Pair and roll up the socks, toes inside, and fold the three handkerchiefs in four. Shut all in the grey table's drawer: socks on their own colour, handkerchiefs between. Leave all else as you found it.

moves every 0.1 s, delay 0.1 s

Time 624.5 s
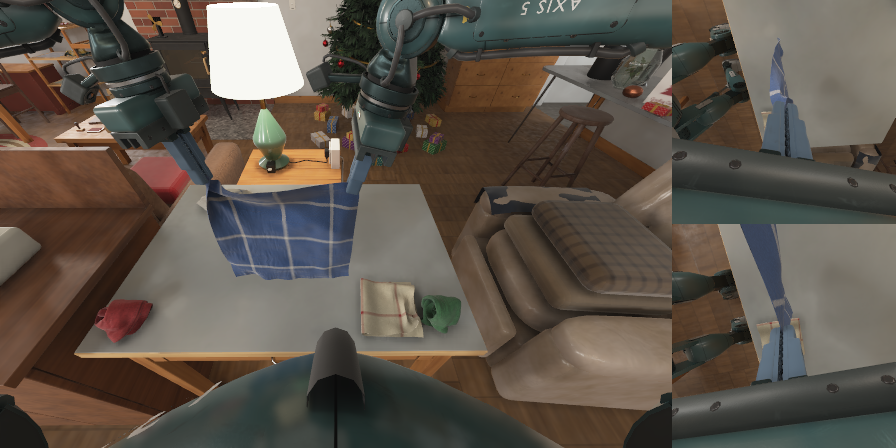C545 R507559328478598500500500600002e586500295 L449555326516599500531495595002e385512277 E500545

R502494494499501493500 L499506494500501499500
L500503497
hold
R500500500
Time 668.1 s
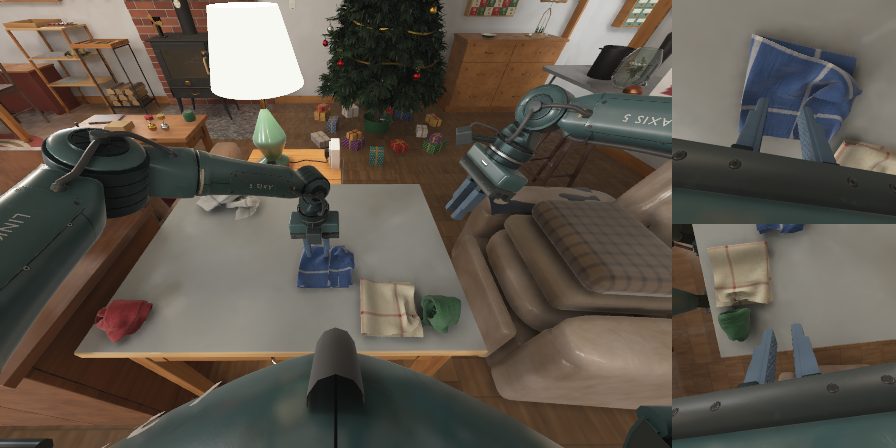C545 R560585343466594497491500600018e617523281 L488627348502600500600498500029e431540309 E500545

L497510501
L499514501
L501516500
L500515500
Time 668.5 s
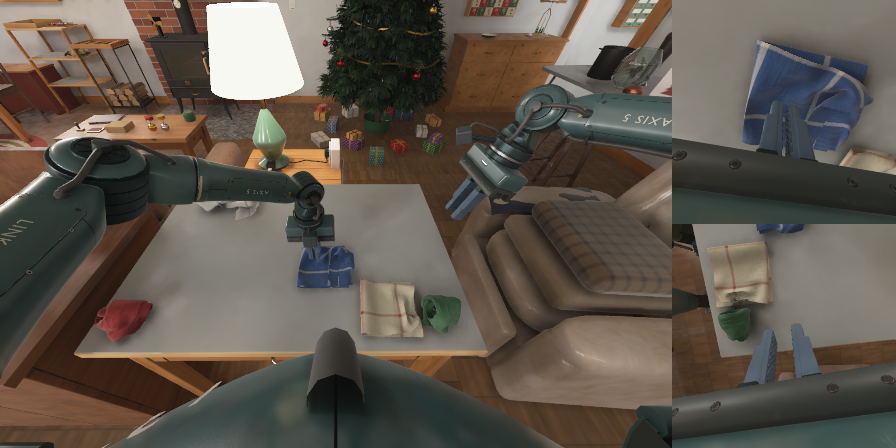C545 R560585343466594497491500600018e617523281 L487631348503600499600497500005e431543309 E500545

L500512500
L500509500
L500506500
L500504500
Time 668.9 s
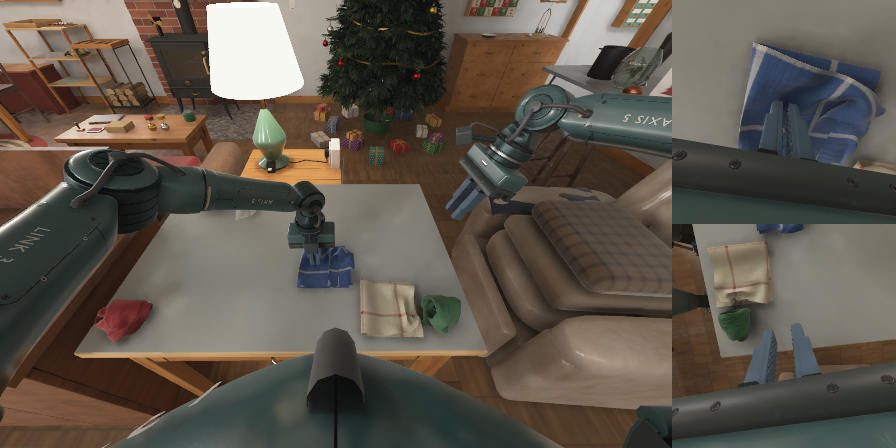C545 R560585343466594497491500600018e617523281 L487637348503600500600497500005e432546309 E500545

L500502500
hold
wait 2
L504501500500500499540
L507501500500500499540
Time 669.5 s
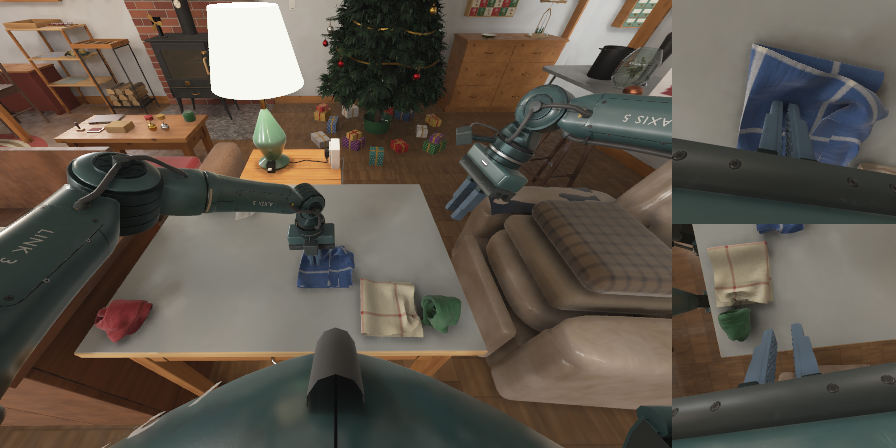C545 R560585343466594497491500600018e617523281 L487638348503600500600497500006e432547309 E500545

L510501500500500500540
L511501500500500500540
L512500499500500500540
L513500499500500500540
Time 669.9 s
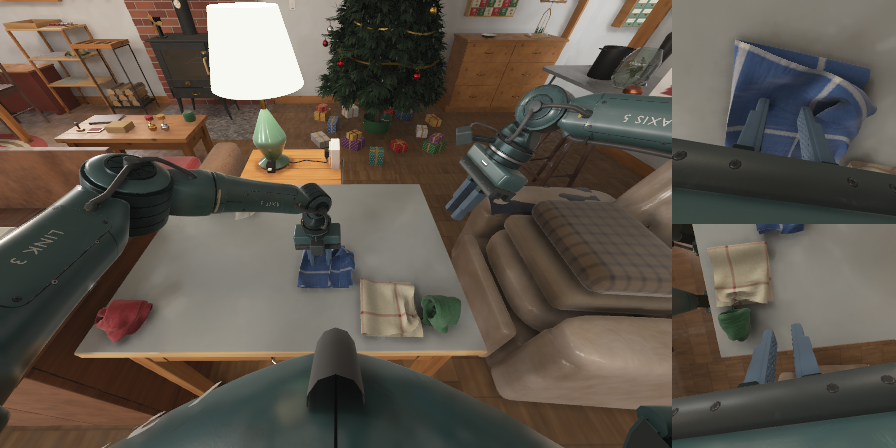C545 R560585343466594497491500600018e617523281 L491638348503600500600497500037e435548309 E500545

L512500500500500500540
L510500500500500500536
L508501500
L505501501
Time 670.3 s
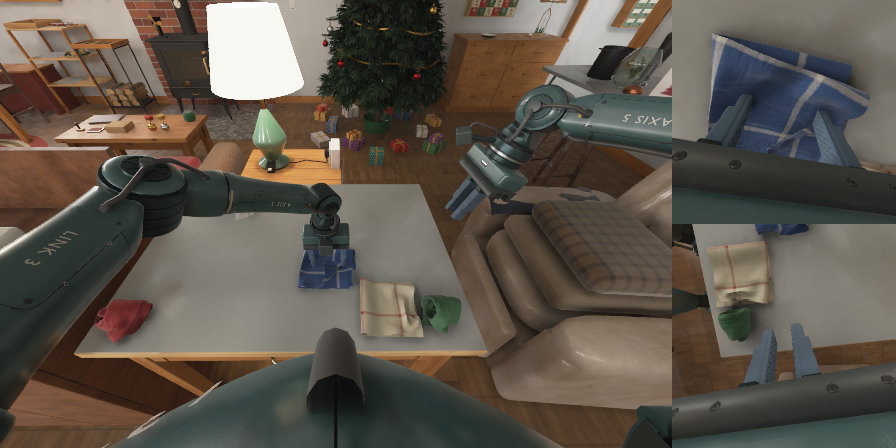C545 R560585343466594497491500600018e617523281 L496638348503600500600497500073e439548309 E500545

hold
L500501500
hold
hold
